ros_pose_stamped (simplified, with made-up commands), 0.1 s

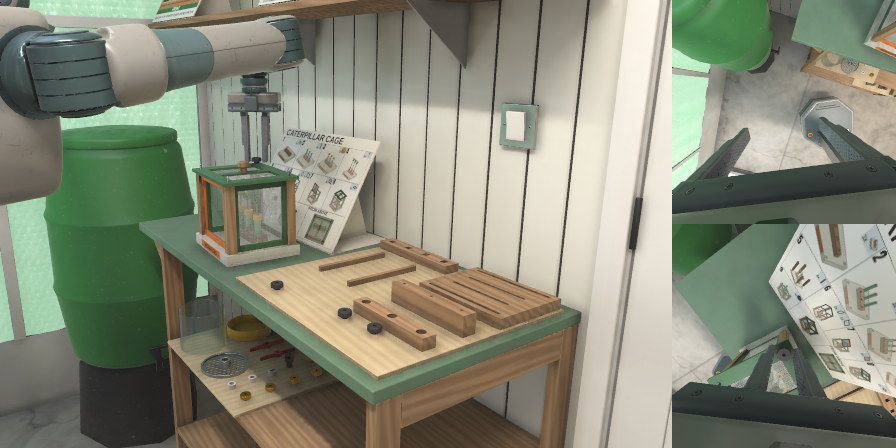R 730 -38 214, 0 0 -100, 43 -90 0, 34. L 397 420 338, 0 0 -100, 0 -100 0, 128. Base. Camera -484 -1012 456, 83 50 -26, 52 -86 0
right_pose: {position: {x: 0.7304, y: -0.0381, z: 0.2135}, orientation: {x: -0.976, y: -0.220, z: 0.001, w: 0.001}}
right_gripper: {position: 0.0344}
left_pose: {position: {x: 0.3967, y: 0.4198, z: 0.3384}, orientation: {x: 1.000, y: 0.000, z: -0.001, w: 0.000}}
left_gripper: {position: 0.1280}
base: {forward: 0.0000, left: 0.0000, turn_left: 0.000}

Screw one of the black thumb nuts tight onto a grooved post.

right_pose: {position: {x: 0.7302, y: -0.0381, z: 0.2126}, orientation: {x: -0.970, y: -0.245, z: 0.002, w: 0.000}}
left_pose: {position: {x: 0.3967, y: 0.4197, z: 0.3384}, orientation: {x: 1.000, y: 0.000, z: -0.001, w: 0.000}}
